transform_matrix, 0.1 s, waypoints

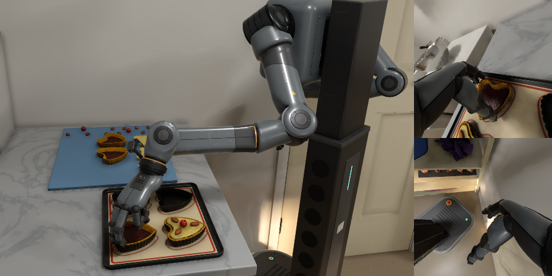R 152 -183 782, -54 4 -84, 83 20 -52, 96, tips 17 -13 122, 29 106 123, 6 107 125, -18 107 121. L 43 713 862, 0 0 -100, 24 -97 0, 84, tips 16 6 124, 28 -96 125, 6 -94 124, -13 -42 60. Base. Camera -616 1225 1432, 60 -70 -38, -75 -67 4
right matrix: -0.143 0.832 -0.536 0.152 0.979 0.197 0.044 -0.183 0.142 -0.518 -0.843 0.782; gripper: 0.096; thumb: 0.017 -0.013 0.122; index: 0.029 0.106 0.123; middle: 0.006 0.107 0.125; ring: -0.018 0.107 0.121
left matrix: 0.972 0.236 -0.003 0.043 0.236 -0.972 0.003 0.713 -0.003 -0.004 -1.000 0.862; gripper: 0.084; thumb: 0.016 0.006 0.124; index: 0.028 -0.096 0.125; middle: 0.006 -0.094 0.124; ring: -0.013 -0.042 0.060
base: 0.000 0.000 0.000

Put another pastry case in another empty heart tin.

right matrix: -0.141 0.840 -0.524 0.151 0.980 0.194 0.047 -0.183 0.141 -0.507 -0.850 0.782
left matrix: 0.973 0.233 -0.002 0.043 0.233 -0.973 -0.005 0.713 -0.003 0.004 -1.000 0.862; gripper: 0.096; thumb: 0.017 0.010 0.122; index: 0.029 -0.103 0.124; middle: 0.006 -0.104 0.124; ring: -0.013 -0.041 0.063
base: 0.001 0.000 0.000
